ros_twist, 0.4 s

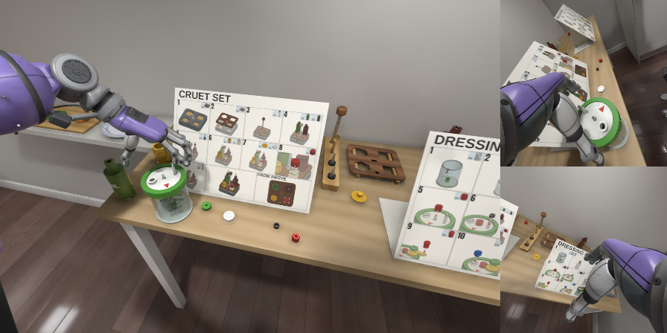R 415 -222 1326, 0 0 -100, 100 0 0, 96, tips 15 -12 123, 21 106 124, 4 106 125, -13 107 122. L 350 421 1073, -1 1 -100, -53 85 1, 96, tips 15 23 117, 21 -116 120, 4 -117 119, -13 -118 115. Base. Head 28 42. Camera 98 39 1425, 66 35 -67, 47 -88 0

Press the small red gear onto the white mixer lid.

right_twist: {linear: {x: 0.000, y: 0.000, z: 0.000}, angular: {x: 0.00, y: 0.00, z: 0.00}}
right_gripper: {position: 0.096}
right_thumb: {thumb_x: 0.000, thumb_y: 0.000, thumb_z: 0.000}
right_index: {index_x: 0.000, index_y: 0.000, index_z: 0.000}
right_middle: {middle_x: 0.000, middle_y: 0.000, middle_z: 0.000}
right_ring: {ring_x: 0.000, ring_y: 0.000, ring_z: 0.000}
left_twist: {linear: {x: 0.001, y: -0.001, z: 0.018}, angular: {x: 0.00, y: 0.00, z: 0.00}}
left_gripper: {position: 0.096}
left_thumb: {thumb_x: 0.000, thumb_y: 0.000, thumb_z: 0.000}
left_index: {index_x: 0.000, index_y: 0.000, index_z: 0.000}
left_middle: {middle_x: 0.000, middle_y: 0.000, middle_z: 0.000}
left_ring: {ring_x: 0.000, ring_y: 0.000, ring_z: 0.000}
cmd_vel: {linear: {x: 0.000, y: 0.000}, angular: {z: 0.000}}
head: {pan: 0.00, tilt: 0.00}
